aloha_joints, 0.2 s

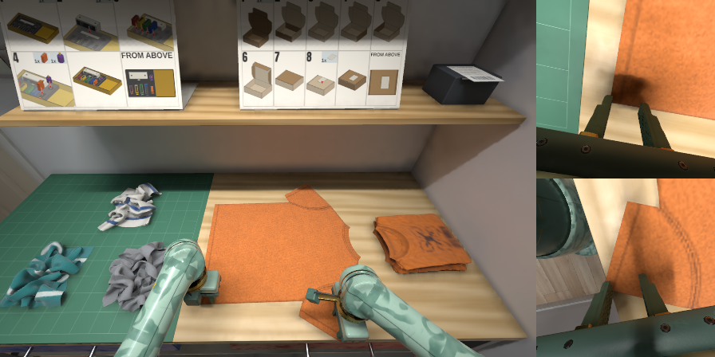R joints 9 31 -44 111 63 -113 -6, 292 -180 807, -1 0 -100, 100 1 -1, 38. L joints 4 4 -16 100 48 -124 60, 352 175 807, 0 -1 -100, 0 -100 1, 38. Torso joints 425. Base. Head 0 43. Camera 122 0 1468, 73 0 -68, 0 -100 0
[0.076, 0.070, -0.271, 1.749, 0.840, -2.169, 1.043, 0.35, 0.153, 0.537, -0.762, 1.935, 1.097, -1.971, -0.105, 0.35, 0.425, 0.000, 0.000, 0.000, 0.001, 0.750]

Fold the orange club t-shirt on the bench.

[0.079, 0.075, -0.280, 1.729, 0.828, -2.139, 1.034, 0.35, 0.152, 0.533, -0.765, 1.916, 1.082, -1.948, -0.121, 0.35, 0.425, 0.000, 0.000, 0.000, 0.002, 0.751]
